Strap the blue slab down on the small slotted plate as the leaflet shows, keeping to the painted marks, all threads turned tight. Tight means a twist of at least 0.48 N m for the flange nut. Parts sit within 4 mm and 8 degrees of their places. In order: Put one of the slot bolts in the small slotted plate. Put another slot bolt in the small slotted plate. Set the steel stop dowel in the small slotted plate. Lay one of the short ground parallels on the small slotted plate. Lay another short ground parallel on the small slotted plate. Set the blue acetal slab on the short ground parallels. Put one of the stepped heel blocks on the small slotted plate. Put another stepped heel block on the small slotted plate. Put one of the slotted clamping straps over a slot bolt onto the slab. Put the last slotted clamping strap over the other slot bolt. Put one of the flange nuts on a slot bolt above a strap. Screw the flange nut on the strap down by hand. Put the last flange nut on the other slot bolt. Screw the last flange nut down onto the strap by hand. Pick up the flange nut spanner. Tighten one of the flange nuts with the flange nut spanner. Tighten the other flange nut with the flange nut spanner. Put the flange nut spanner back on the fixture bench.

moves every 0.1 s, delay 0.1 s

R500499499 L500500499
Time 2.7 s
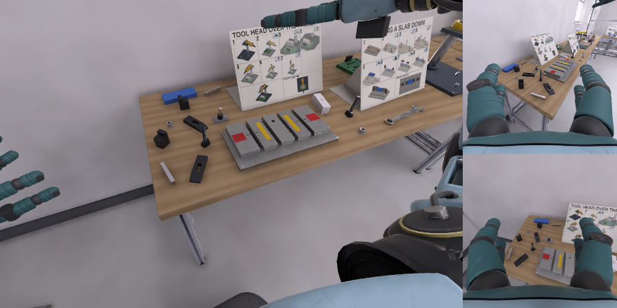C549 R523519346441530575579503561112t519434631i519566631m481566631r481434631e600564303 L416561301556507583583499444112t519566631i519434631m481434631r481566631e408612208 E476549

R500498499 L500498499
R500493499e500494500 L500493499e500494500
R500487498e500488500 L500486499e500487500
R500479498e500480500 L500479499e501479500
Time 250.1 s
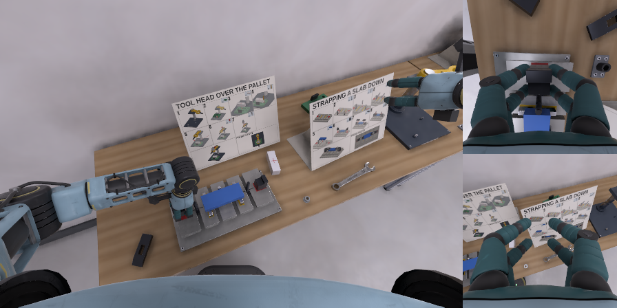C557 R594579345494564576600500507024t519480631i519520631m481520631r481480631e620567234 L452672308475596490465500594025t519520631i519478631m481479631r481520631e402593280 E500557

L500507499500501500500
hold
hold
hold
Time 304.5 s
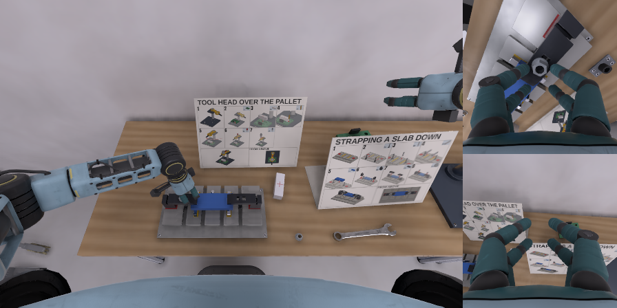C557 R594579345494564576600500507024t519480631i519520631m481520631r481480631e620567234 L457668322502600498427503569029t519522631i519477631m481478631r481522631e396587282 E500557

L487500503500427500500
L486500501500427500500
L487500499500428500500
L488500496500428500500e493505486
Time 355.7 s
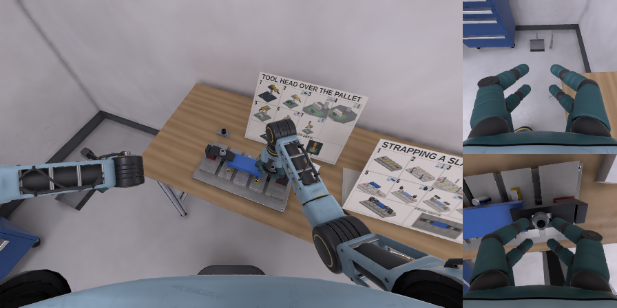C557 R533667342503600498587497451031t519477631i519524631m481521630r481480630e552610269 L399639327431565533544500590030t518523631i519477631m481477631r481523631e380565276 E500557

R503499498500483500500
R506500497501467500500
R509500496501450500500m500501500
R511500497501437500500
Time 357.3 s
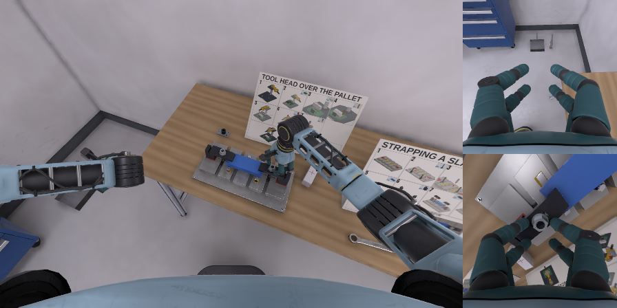C557 R540668348497600502441496581029t519477631i519523631m481522631r481478631e575600279 L399639327431564533544500590030t518523631i519477631m481477631r481523631e380565276 E500557

R492499507500427500500
R491499505500428500500
R490499503501428501500
R489498500501428501500
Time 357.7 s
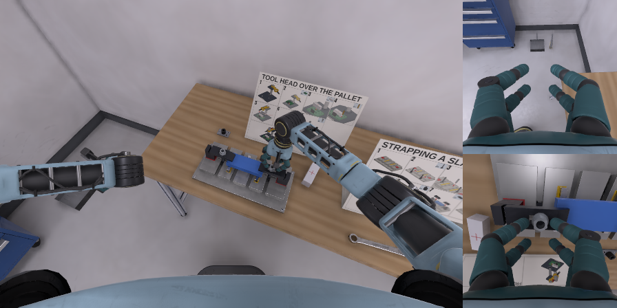C557 R537668350496600499401496513029t519477631i519523631m481523631r481478631e574596284 L399639327431564533544500590030t518523631i519477631m481477631r481523631e380565276 E500557

R489499497501428501500
R490499495500428500500
R491499494500428500500
R492499492500427500500
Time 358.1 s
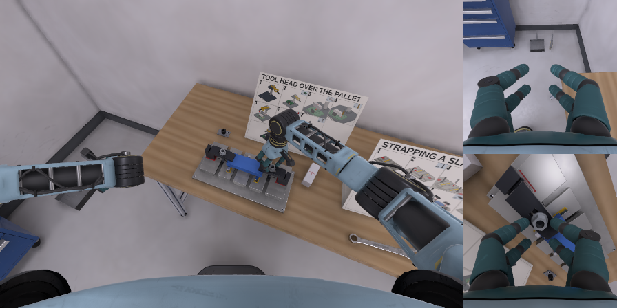C557 R533668349497600497423496437029t519477631i519523631m481523631r481478631e573593287 L399639327431564533544500590030t518523631i519477631m481477631r481523631e380565276 E500557

R493499490500427501500
R496499489500434501500
R499499490500445501500
R500499493500461500500e504494503
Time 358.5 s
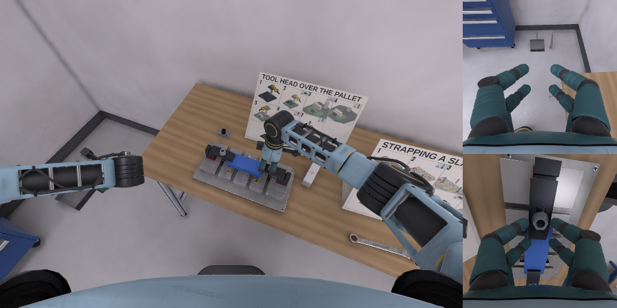C557 R531667347500600496487496401029t519477631i519523631m481523631r481478631e574592288 L399639327431565533544500590030t518523631i519477631m481477631r481523631e380565276 E500557

R500500495500478500500e502495503
hold
hold
hold
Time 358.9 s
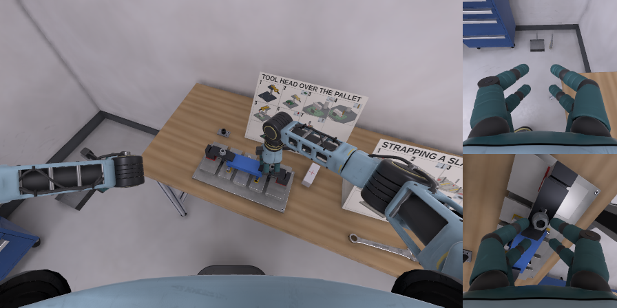C557 R531668346501600496506496400029t519477631i519523631m481523631r481478631e575590289 L399639327431565533544500590030t518523631i519477631m481477631r481523631e380565276 E500557

R501499499
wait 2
R501499497503491501500
R501499495505484501500t500505500i500495500m500495500r500505500
R501499494504484501500
R501499496t500505500i500495500r500505500
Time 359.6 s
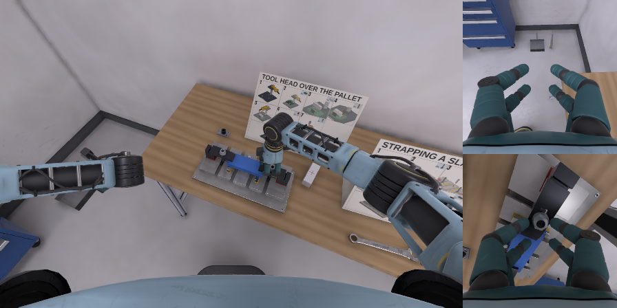C557 R531667345500600499516499401025t519480631i519520631m481520631r481480631e578590288 L399639327431565533544500590030t518523631i519477631m481477631r481523631e380565276 E500557

Rt500505500i500495500m500495500r500505500
Rt500503499i500496499m500496499r500505499
Rt500511496i500484494m500484494r500517493
R500499499501502500500t500518491i500472485m500473486r500527485
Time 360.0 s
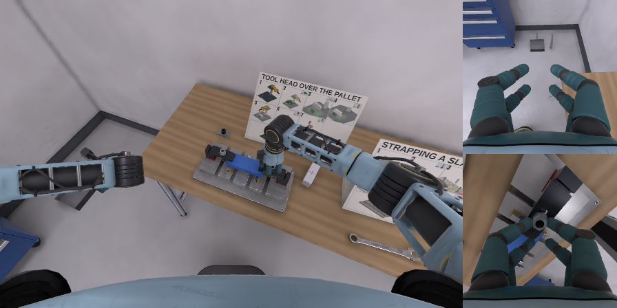C557 R531667345500600500522500402016t519484631i519516631m481515630r481486631e578590288 L399639327431564533543500590030t518523631i519477631m481477631r481523631e380565276 E500557

R500499501501512500500t500519490i500470483m500474485r500526484
R500499503501525500500t500518492i500473486m500483491r500517491
R500499506500543500500t500516493i500475487m500485492r500515492
R502499508500558500500t500515494i500475488m500486493r500514493
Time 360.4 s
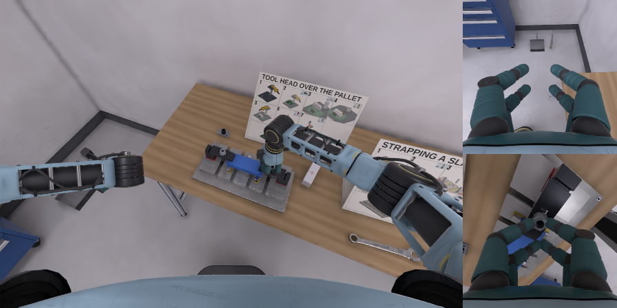C557 R531667345500600500506500400013t519486630i519515630m481506627r481495627e577591288 L399639327431564533544500590030t518523631i519477631m481477631r481523631e380565276 E500557

R504499510500568500500i500476489m500487493r500513493
R506499509500573500500t500514495i500477490m500487494r500512494
R508499508500574500500t500513495i500479490m500489494r500511494
R510499506500575500500i500480491m500490495r500510495
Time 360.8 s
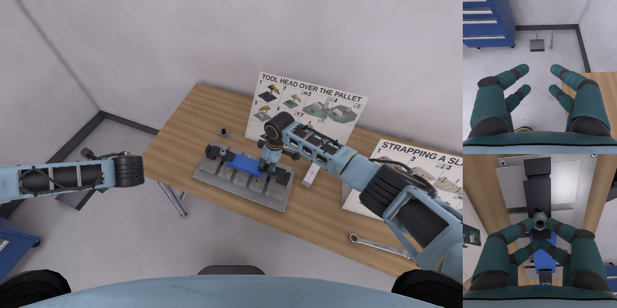C557 R532667349500600500437500422013t519486630i519515631m481506627r481495627e574593287 L399639327431565533544500590030t518523631i519477631m481477631r481523631e380565276 E500557

R511499504501575500500t500511496i500482492m500492496r500508496
R512499502501575500500i500483493m500493497r500507497
R512500499500574500500t500510496i500484493m500494497r500506497
R512500497500574500500t500509497i500485494m500494498r500505498
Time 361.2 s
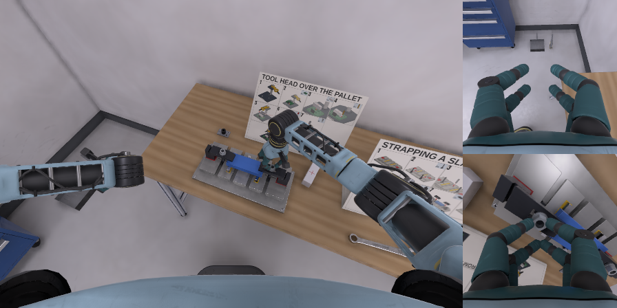C557 R536667350500600500400500495014t519485630i519515631m481507628r481495628e573596284 L399639327431565533544500590030t518523631i519477631m481477631r481523631e380565276 E500557

R512500495500574500500i500486494m500495498
R511500492500575500500r500504498e502509489
R509499491500575500500t500508497i500487495m500496498
R507499489500575500500i500488495m500497498r500503498
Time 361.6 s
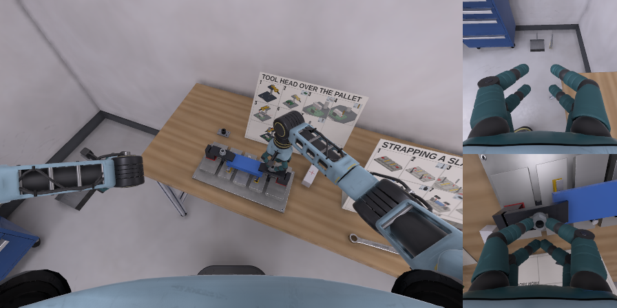C557 R539668349500600500429499571014t519485631i519515631m481507628r481494628e574600281 L399639327431565533543500590030t518523631i519477631m481477631r481523631e380565276 E500557

R505499488500574500500t500507498m500497499r500503499
R503500487500574500500r500502499
R501500487500574500500t500508497i500487495r500503498
R498500487500575500500
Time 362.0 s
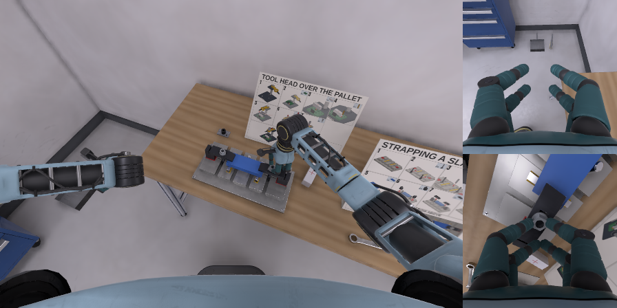C557 R540668346500600500505500600014t518485631i519515631m481507628r481494628e572604275 L399639327431564533543500590030t518523631i519477631m481477631r481523631e380565276 E500557

R495500488500575500500t500507498i500488496m500497499r500503499
R493500489500575500500
R492500491500574500500
R490500493500574500500
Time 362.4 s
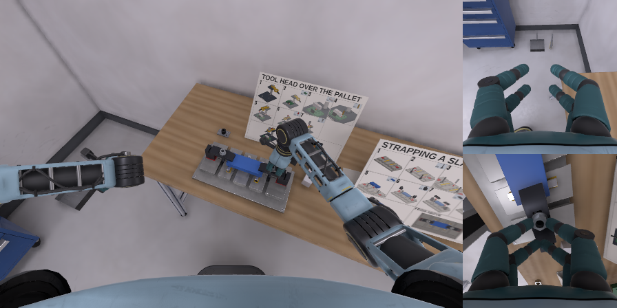C557 R539668342500600500578500563014t518485631i519515631m481507628r481494628e566609270 L399639327431565533543500590030t518523631i519477631m481477631r481523631e380565276 E500557

R489500495500574500500t500506498i499490497m500499500r500501500e472508492
R489500497500573500500t500505498i499492497m500501500r500499500e471505495
R490500499500563500500i499493497m500502500e474503497
R493500500500550500500t500503499i499495498r500499500
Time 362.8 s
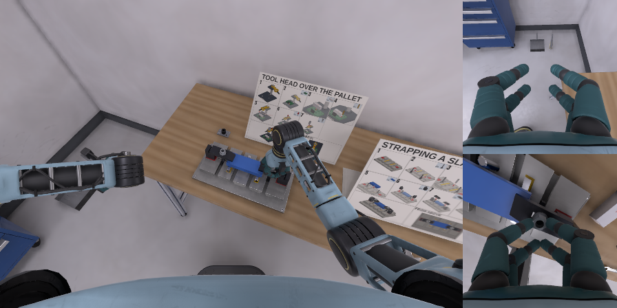C557 R535668341499600500599501486015t518484631i519515631m481508629r481493628e557611267 L399639327431565533543500590030t518523631i519477631m481477631r481523631e380565276 E500557

R496500500500531500500t500501500i500498500m500499500
Rt500499500i500501500m500499500
Rt500497500i500503500m500502500r500497500
Rt500495500i500505500m500505501r500495501
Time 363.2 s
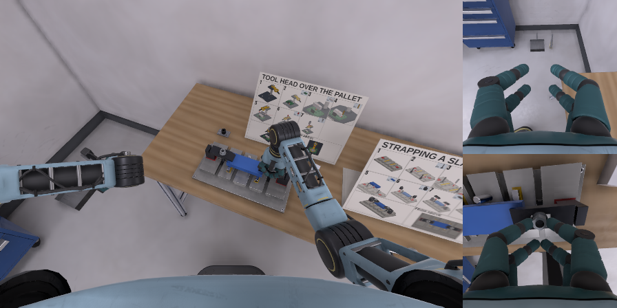C557 R534668342500600500588501452017t518483631i519517631m481508629r481492628e553611267 L399639327431565533544500590030t518523631i519477631m481477631r481523631e380565276 E500557

Rt500493500i500507500m500511502r500489502
R500499499500500500500t500496500i500504500m500511502r500489502
Rr500491502
R501499499500498500500m500505501r500494501
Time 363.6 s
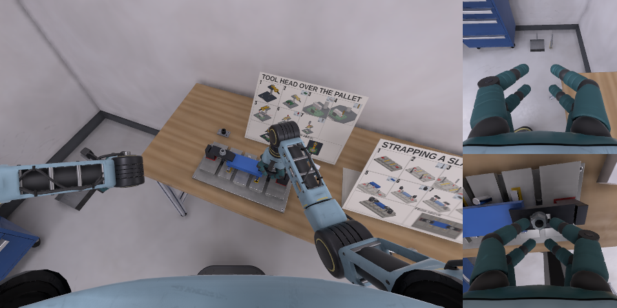C557 R534668342500600500588500452029t518477631i519522631m481518630r481482630e553611267 L399639327431565533544500590030t518523631i519477631m481477631r481523631e380565276 E500557

R503499499500489500500
R505499498500476500500m500502500
R508499498500458500500
R511500498500443500500m500501500
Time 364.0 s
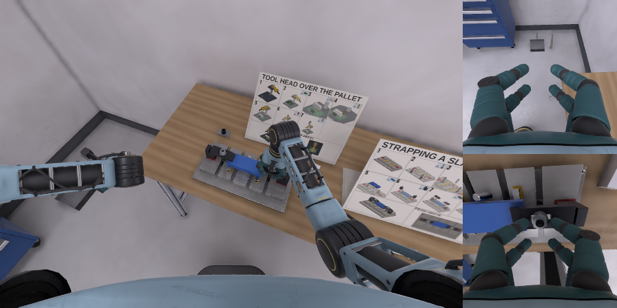C557 R534668341500600500594500466029t518477631i519522631m481522631r481478631e556611267 L399639327431565533544500590030t518523631i519477631m481477631r481523631e380565276 E500557

R512500499500433500500
R512499501500429500500
R511499503500428500500e530490513
R511499506500428501500
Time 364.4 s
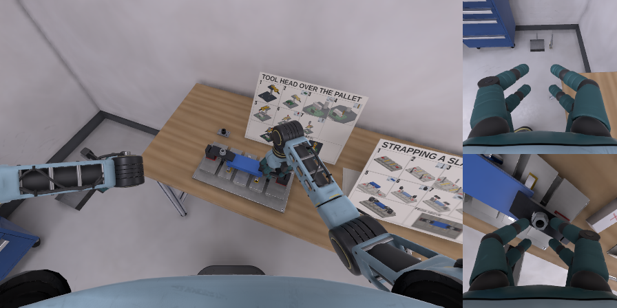C557 R538668342501600500593499537029t518477631i519523631m481522631r481478631e564609270 L399639327431565533544500590030t518523631i519477631m481477631r481523631e380565276 E500557

R510500507500428501500
R508500509500428501500
R505499510500428500500
R502499511500428500500
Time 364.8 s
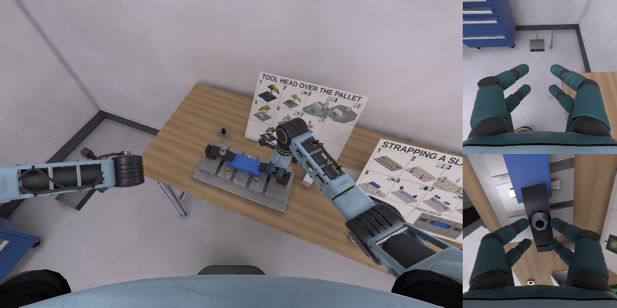C557 R540668344500600500537500593029t518477631i519523631m481522631r481478631e571605275 L399639327431564533544500590030t518523631i519477631m481477631r481523631e380565276 E500557

R500499510500428500500
R498499510500428500500
R496499509500428500500
R494499508500428500500
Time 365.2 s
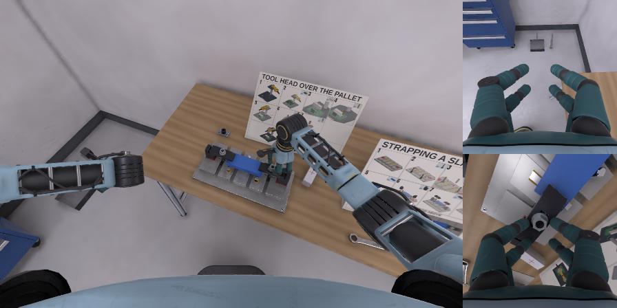C557 R540668348500600500458500591029t518477631i519523631m481522631r481478631e574600280 L399639327431564533544500590030t518523631i519477631m481477631r481523631e380565276 E500557

R492499506500427500500
R490499505500427500500
R490499503500427500500
R489499500500428500500
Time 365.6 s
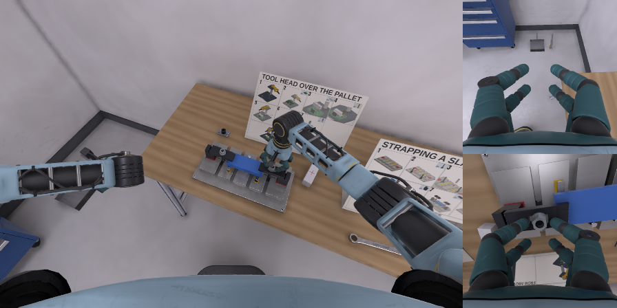C557 R537667350500600501405500531029t518477631i519523631m481522631r481478631e573596284 L399639327431564533544500590030t518523631i519477631m481477631r481523631e380565276 E500557

R490499497500428500500
R490499495500428500500
R491499493500428500500
R492499492500428500500
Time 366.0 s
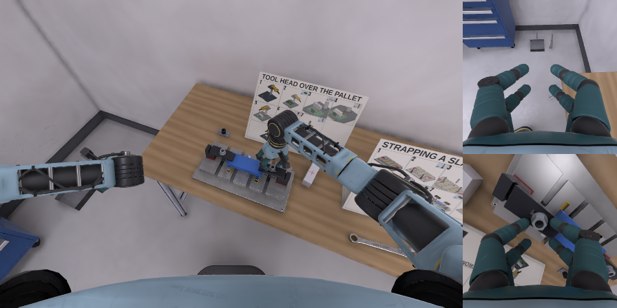C557 R534667350500600501412500453029t518477631i519523631m481522631r481478631e574594287 L399639327431564533544500590030t518523631i519477631m481477631r481523631e380565276 E500557

R494500490500428500500
R495499489500429500500
R498500489500439500500
R499499491500452500500
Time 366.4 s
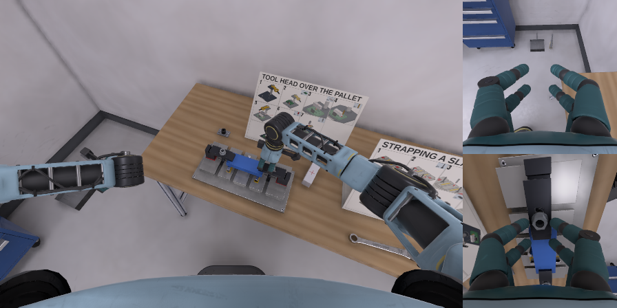C557 R531667347500600501473501404029t518477631i519523631m481522631r481478631e576592287 L399639327431565533543500590030t518523631i519477631m481477631r481523631e380565276 E500557

R500499494500470500500
hold
hold
hold
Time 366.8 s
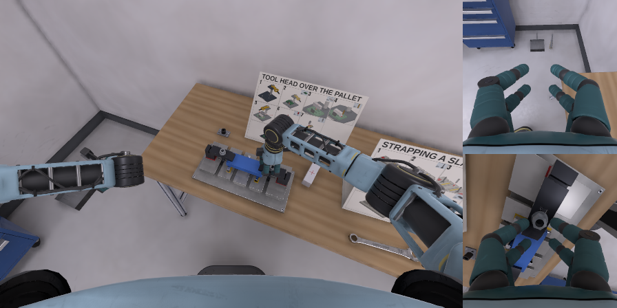C557 R531667346500600501507501400029t518477631i519523631m481522631r481478631e577591287 L399639327431564533543500590030t518523631i519477631m481477631r481523631e380565276 E500557

R501500499
hold
Rt500505500i500494500m500495500r500505500
hold
Rt500505500i500494500m500495500
Rt500505500i500495500m500495500r500505500
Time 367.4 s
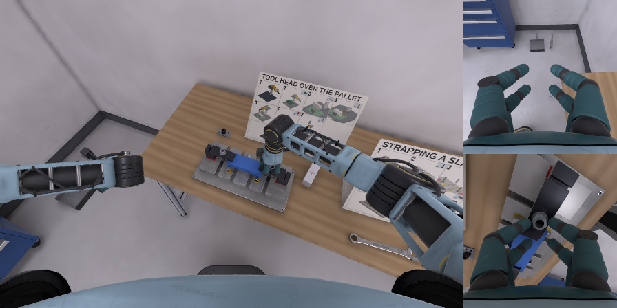C557 R531667346500600501507501400020t518481631i519518631m481518631r481482631e577591287 L399639327431564533544500590030t518523631i519477631m481477631r481523631e380565276 E500557

Rt500504499i500494498m500495499r500505499
Rt500511496i500483493m500484494r500516494
Rt500518491i500472485m500475486r500525486
Rm500478488r500522488
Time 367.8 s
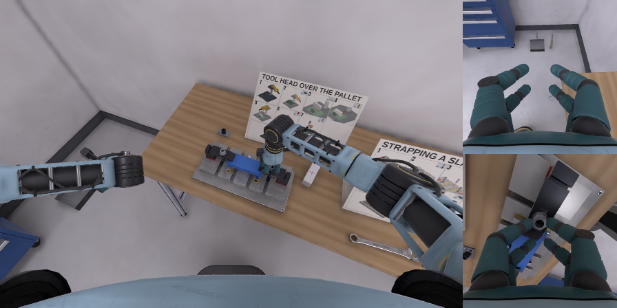C557 R531668345500600500507500400014t518485631i519515631m481508628r481492628e577591287 L399639327431565533544500590030t518523631i519477631m481477631r481523631e380565276 E500557

R501499500500506500500t501516493i500475488m500486493r500514493
R501499502500518500500t501515494i500476488m500488494r500512494
R501499505500535500500t500514495i500477489m500489495r500511495e493500502
R502499508500554500500t500513495i500478490
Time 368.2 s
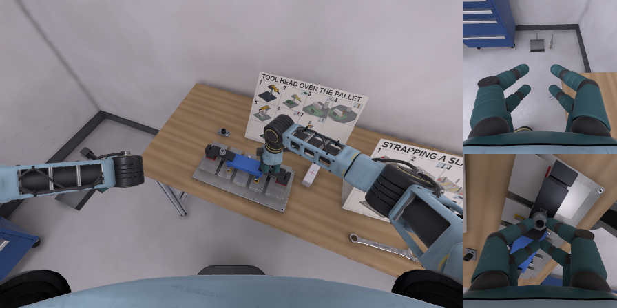C557 R531668346500600500497500400013t519486630i519515631m481505627r481494627e576592287 L399639327431564533544500590030t518523631i519477631m481477631r481523631e380565276 E500557

R504499510500567500500m500490495r500510495
R507499509500575500500t500512495i500480491m500492496r500508496
R509499508500577500500t500511496i500481492m500493497r500507497
R511499506500578500500i500482493m500494497r500506497
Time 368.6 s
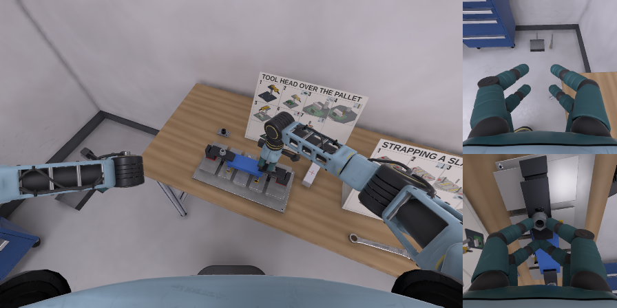C557 R533668349500600500431500428013t518485630i519515631m481506627r481494627e574593287 L399639327431565533543500590030t518523631i519477631m481477631r481523631e380565276 E500557

R513499503500578499500t500510496i500483493
R513499501500578499500m500495498r500505498
R513499498500578499500t500509497i500484494
R513499496500578500500m500496498r500504498
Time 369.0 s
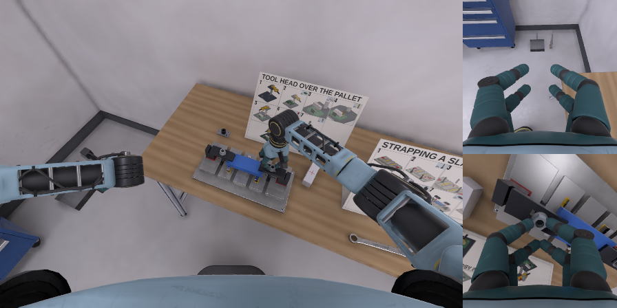C557 R536668351500600499400500507014t518485630i519515631m481506628r481494628e573596285 L399639327431565533544500590030t518523631i519477631m481477631r481523631e380565276 E500557

R512499493500578500500i500485494
R511500490500578500500m500497498e502510488
R509500488500578499500t500508497i500486495m500497499r500503499e501511486
R506499487499578499500i500487495r500502499
